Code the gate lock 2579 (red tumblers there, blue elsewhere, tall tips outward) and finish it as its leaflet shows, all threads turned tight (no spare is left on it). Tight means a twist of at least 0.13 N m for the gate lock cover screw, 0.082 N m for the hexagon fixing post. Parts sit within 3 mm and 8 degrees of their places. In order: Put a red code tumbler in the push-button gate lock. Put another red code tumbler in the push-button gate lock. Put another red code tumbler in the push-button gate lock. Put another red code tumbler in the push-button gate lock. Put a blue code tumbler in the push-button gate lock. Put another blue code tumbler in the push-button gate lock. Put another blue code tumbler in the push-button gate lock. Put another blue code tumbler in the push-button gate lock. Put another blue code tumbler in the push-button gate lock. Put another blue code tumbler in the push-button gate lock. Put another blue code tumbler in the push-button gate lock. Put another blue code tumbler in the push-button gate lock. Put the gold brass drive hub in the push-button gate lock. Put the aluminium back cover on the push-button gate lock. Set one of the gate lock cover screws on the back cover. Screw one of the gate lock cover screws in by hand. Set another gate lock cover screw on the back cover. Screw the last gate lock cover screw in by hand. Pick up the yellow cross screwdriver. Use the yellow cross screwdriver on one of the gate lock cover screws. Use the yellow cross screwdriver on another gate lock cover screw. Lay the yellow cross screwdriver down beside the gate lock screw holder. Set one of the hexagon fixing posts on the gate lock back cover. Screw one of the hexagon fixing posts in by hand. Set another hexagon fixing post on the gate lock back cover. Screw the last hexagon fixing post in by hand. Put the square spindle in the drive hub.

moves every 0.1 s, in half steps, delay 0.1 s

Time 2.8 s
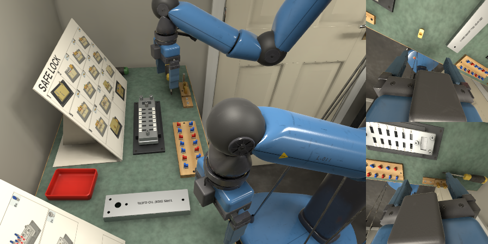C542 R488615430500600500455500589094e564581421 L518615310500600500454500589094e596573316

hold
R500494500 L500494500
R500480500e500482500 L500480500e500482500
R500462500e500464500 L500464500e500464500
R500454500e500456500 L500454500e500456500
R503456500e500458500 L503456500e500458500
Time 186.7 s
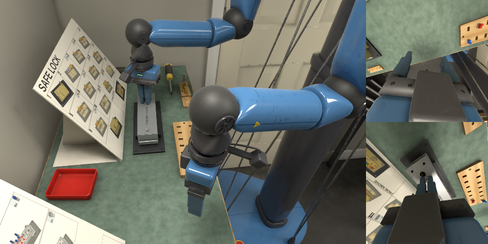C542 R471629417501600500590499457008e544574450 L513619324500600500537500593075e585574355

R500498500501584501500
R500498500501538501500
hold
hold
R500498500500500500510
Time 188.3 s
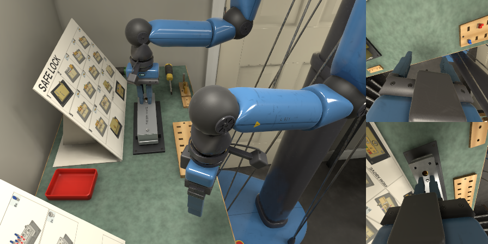C542 R471629417500600500597500522016e544574450 L513619324500600500537500593075e585574355

R501498501500396500500
R500498500500396500500
R500500500500394500500
R500500500499394499500
R500500500499396499500
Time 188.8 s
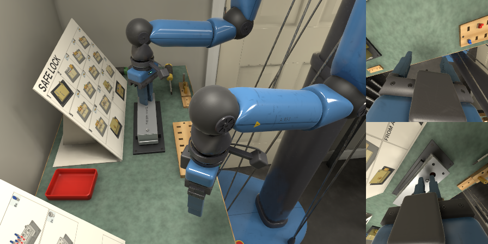C542 R471629417500600500532500595016e544574450 L513619324500600500537500593075e585574355

R500500500500396500500
R500500500500394500500
R500498500500396500500
R500498500500396500500
R500500500500394500500
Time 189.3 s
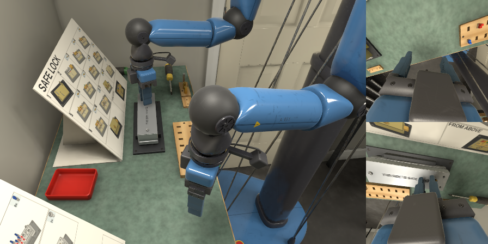C542 R471629417500600500437500577016e544574450 L513619324500600500537500593075e585574355

R500500500500394500500
R500500500500396500500
R500500500500396500500
R500500500500396500500
R500498500500394500500
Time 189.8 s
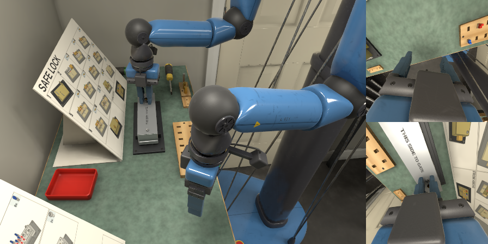C542 R471629417500600500401500487016e544574450 L513619324500600500537500593075e585574355

R500498500500394500500
R500500500500402500500
R501500501500428500500
R501500501500456500500
R500500500500480500500
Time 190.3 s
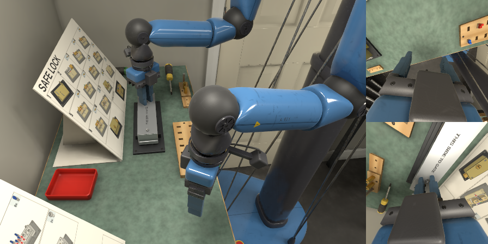C542 R471629417500600501439501421016e544574450 L513619324500600500537500593075e585574355

hold
hold
R500498500500500500484
hold
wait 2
R500500500
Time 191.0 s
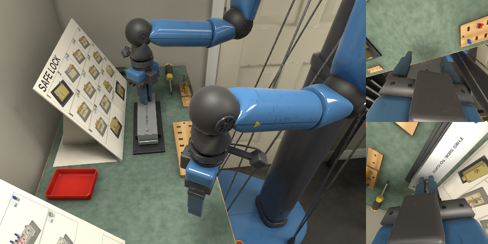C542 R471629417500600501441501420008e544574450 L513619324500600500537500593075e585574355

hold
R500500500500508500500
R500500500500546500500
R500500500500588500500
R500500500500604500500
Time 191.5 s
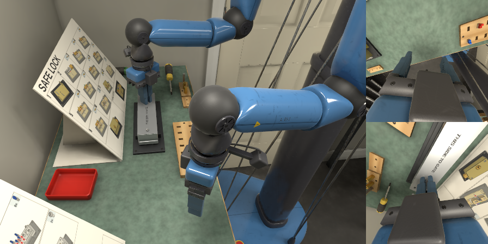C542 R471629417500600500422501437007e544574450 L513619324500600500537500593075e585574355

R500500500500608500500
R500500500500608500500
R500500500500608500500
R500500500500608500500
R500500500501608501500
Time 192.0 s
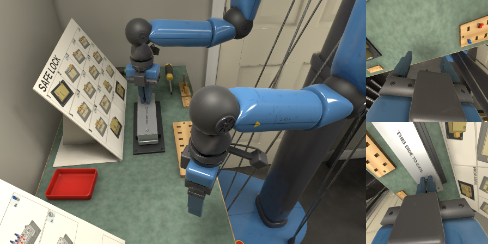C542 R471629417501600500406501535007e544574450 L513619324500600500537500593075e585574355

R500500500501608501500
R500500500500608500500
R500500500500608500500
R500500500500608500500
R500500500500608500500
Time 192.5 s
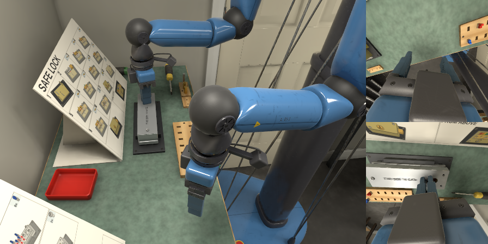C542 R471629417500600500483500599007e544574450 L513619324500600500537500593075e585574355

R500500500500608500500
R500500500500608500500
R500500500500608500500
R500500500501608501500
R500500500501608501500
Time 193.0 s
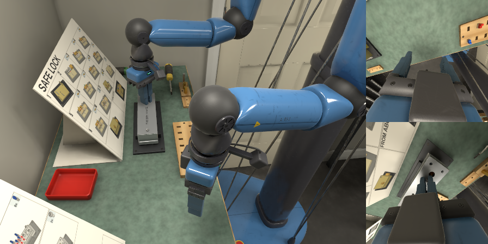C542 R471629417500600500577500564007e544574450 L513619324500600500537500593075e585574355

R500500500500608500500
R500500500500608500500
R500500500500608500500
R500500500500608500500
R500500500500608500500
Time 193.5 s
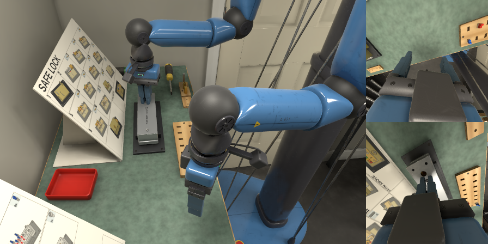C542 R471629417500600500594500466007e544574450 L513619324500600500537500593075e585574355

R500500500500600500500
R500498500500560500500
R500498500500520500500
hold
hold
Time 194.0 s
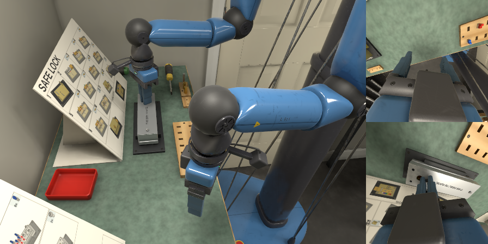C542 R471629417501600500560500420007e544574450 L513619324500600500537500593075e585574355

R500498500500500500510
R500498500500500500508
hold
hold
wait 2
R500500500500492500500
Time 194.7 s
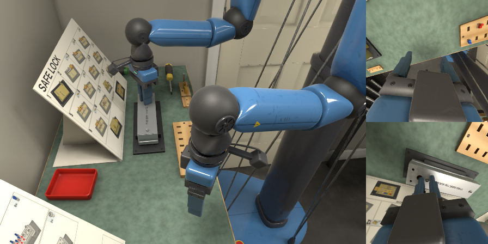C542 R471629417500600500559500420015e544574450 L513619324500600500537500593075e585574355

R500500500500456500500
R500500500500418500500
R501500501500402500500
R501500501500398500500
R500500500500398500500
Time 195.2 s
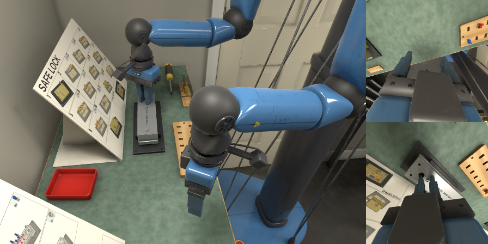C542 R471629417500600500595500470015e544574450 L513619324500600500537500593075e585574355

R500500500500398500500
R500500500500398500500
R500500500500398500500
R500500500499398499500
R500498500499398499500
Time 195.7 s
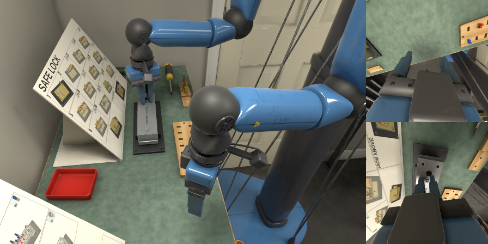C542 R471629417500600500577500563015e544574450 L513619324500600500537500593075e585574355

R500498500500398500500
R501500499500400500500
R501500499500398500500
R500500500500398500500
R501500501500398500500
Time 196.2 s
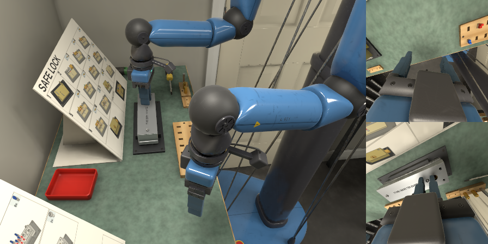C542 R471629417500600500490500599015e544574450 L513619324500600500537500593075e585574355

R501500501500398500500
R500500500500398500500
R500498500500398500500
R500498500500398500500
R500500500500398500500
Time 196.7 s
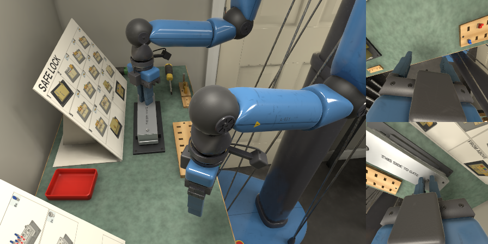C542 R471629417500600500411500546015e544574450 L513619324500600500537500593075e585574355

R500500500500398500500
R500500500500398500500
R500500500500400500500
R500500500500404500500
R500498500500428500500
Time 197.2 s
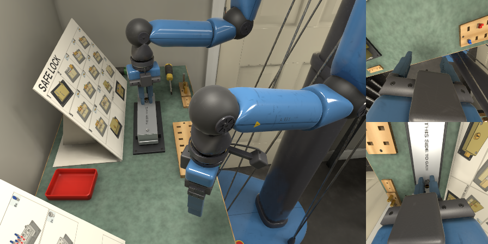C542 R471629417500600500412500452015e544574450 L513619324500600500537500593075e585574355

R500498500500458500500
R500500500500480500500
hold
hold
R500498500500500500484
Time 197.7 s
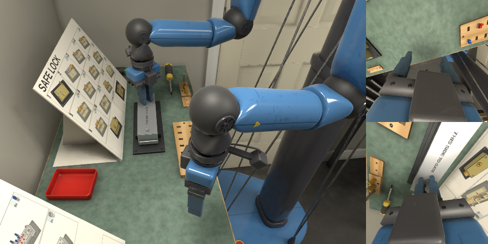C542 R471629417500600500430500429015e544574450 L513619324500600500537500593075e585574355

hold
R500500500
hold
R500500500500508500500
R500500500500546500500
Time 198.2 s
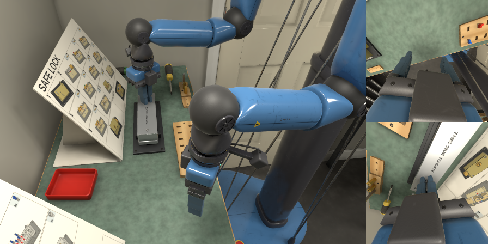C542 R471629417500600500428500430008e544574450 L513619324500600500537500593075e585574355

R500500500500586500500
R500500500500602500500
R500500500500604500500
R500500500500604500500
R500500500500604500500
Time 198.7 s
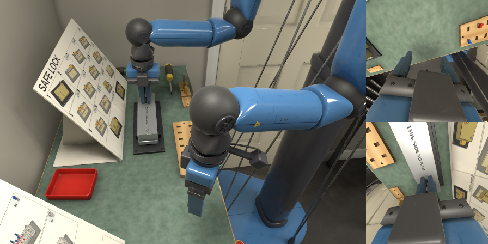C542 R471629417500600500401500516008e544574450 L513619324500600500537500593075e585574355

R500500500500604500500
R500500500500606500500
R500500500500604500500
R500500500500604500500
R500500500500606500500
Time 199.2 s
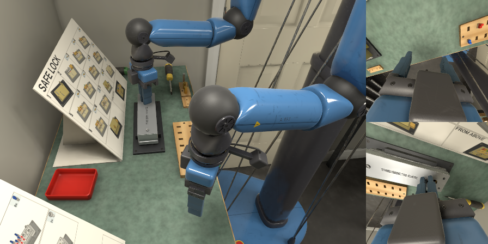C542 R471629417500600500461500592008e544574450 L513619324500600500537500593075e585574355

R500500500500604500500
R500500500500604500500
R500500500500604500500
R500500500500606500500
R500500500500606500500
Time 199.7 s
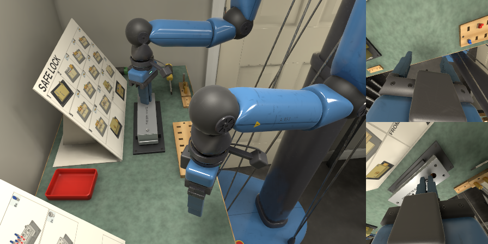C542 R471629417500600500558500582008e544574450 L513619324500600500537500593075e585574355

R500500500500604500500
R500500500500604500500
R500500500500606500500
R500500500500606500500
R500500500500604500500
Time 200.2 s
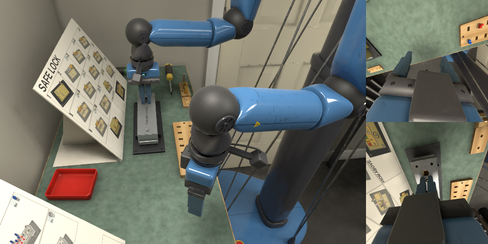C542 R471629417500600500600500494008e544574450 L513619324500600500537500593075e585574355

R500500500501604501500
R500500500501606501500
R500500500500598500500
R500500500500560500500
R500500500500520500500
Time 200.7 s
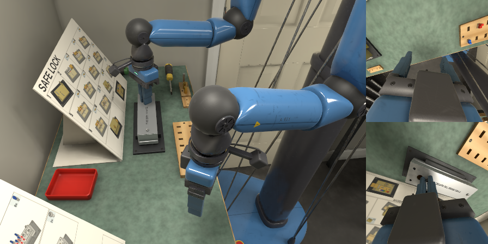C542 R471629417500600500561500421007e544574450 L513619324500600500537500593075e585574355

hold
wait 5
R500500500500500500510
hold
hold
hold
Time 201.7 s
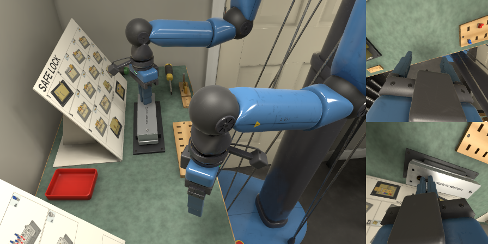C542 R471629417500600500559500420018e544574450 L513619324500600500537500593075e585574355

hold
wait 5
R501478501
R504460507500496500529
R513468535500478500500
R524486566500460500500
